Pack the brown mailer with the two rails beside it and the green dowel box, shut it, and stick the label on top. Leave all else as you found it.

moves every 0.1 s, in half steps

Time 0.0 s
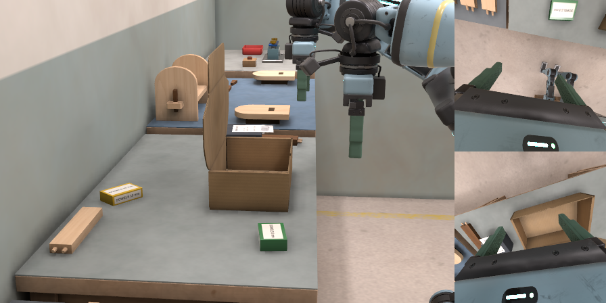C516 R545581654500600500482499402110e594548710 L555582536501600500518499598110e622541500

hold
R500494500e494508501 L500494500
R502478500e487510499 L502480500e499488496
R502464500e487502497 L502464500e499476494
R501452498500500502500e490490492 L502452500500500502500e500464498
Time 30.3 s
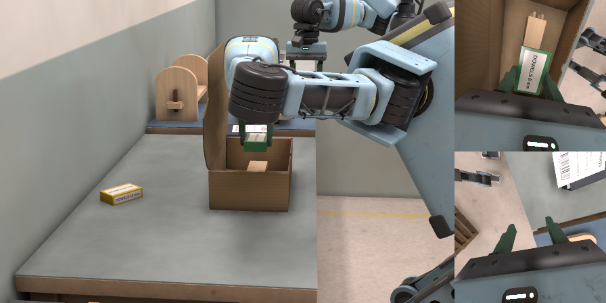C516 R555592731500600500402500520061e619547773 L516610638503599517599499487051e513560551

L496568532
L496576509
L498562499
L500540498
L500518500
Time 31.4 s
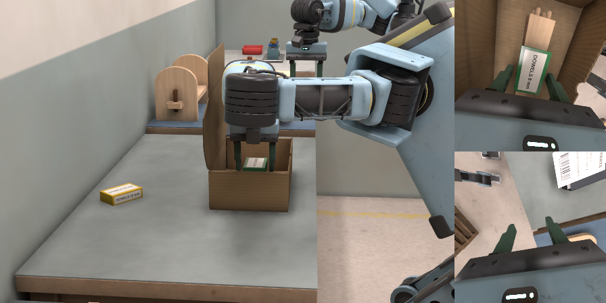C516 R555592731500600500402500520061e619548773 L516625641502598517599500487068e510564555

L500498500
L500484500e500502500
L500464500
L500440500
L500424500
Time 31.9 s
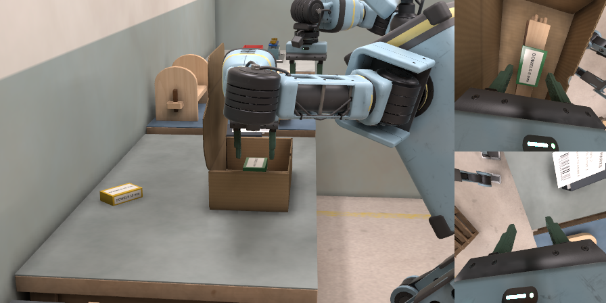C516 R555592731500600500402500520061e619548773 L516615640502598517599500488068e511562554

L500434500
L500458500
L500482500
L500494500
hold
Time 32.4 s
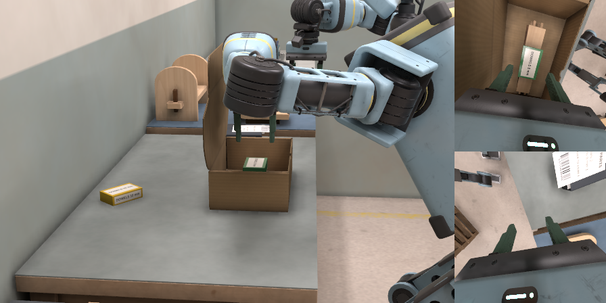C516 R555592731500600500402500520061e619548773 L516607640502598517599500487068e511557554

hold
B500500501
B499499509
B498497524
B497495540
B496494553
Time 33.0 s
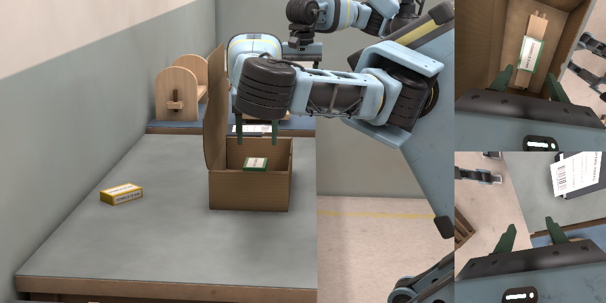C516 R552592728500600500401500515061e611548773 L516607635502598517600500492068e518557547

B495493562
B495493566
B495493566
B495493561
B496494551
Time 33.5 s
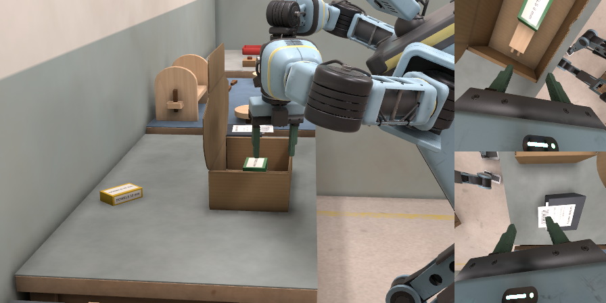C516 R536592706500600500401500489061e583548765 L526607607497598517598500518068e548557524

B497496538
B498498522
hold
hold
hold
